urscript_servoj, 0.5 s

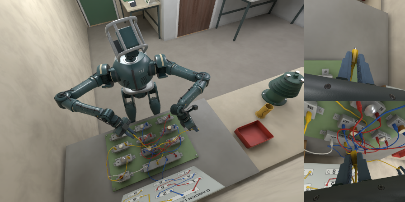R joints 107 44 -104 110 92 -44 14, 505 -63 208, 38 53 -76, -81 59 1, 12. L joints 95 47 -90 99 58 -107 -38, 535 329 199, 29 54 -79, 94 -1 34, 12. Torso joints 373. Base. Camera 858 66 1005, -60 3 -80, 16 98 -9
servoj([1.8719, 0.7725, -1.8164, 1.9210, 1.6057, -0.7752, 0.2483]) # right
rq_move(227) # right
servoj([1.6573, 0.8180, -1.5756, 1.7299, 1.0140, -1.8642, -0.6699]) # left
rq_move(226) # left
set_torso([0.373])
set_base([0.000, 0.000, 0.0000])

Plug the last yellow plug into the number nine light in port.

servoj([1.7028, 0.8877, -1.6748, 1.4820, 2.0583, -0.9775, -0.6549]) # right
rq_move(254) # right
servoj([1.8420, 0.6812, -1.5658, 1.8740, 1.3193, -1.7990, -0.0615]) # left
rq_move(254) # left
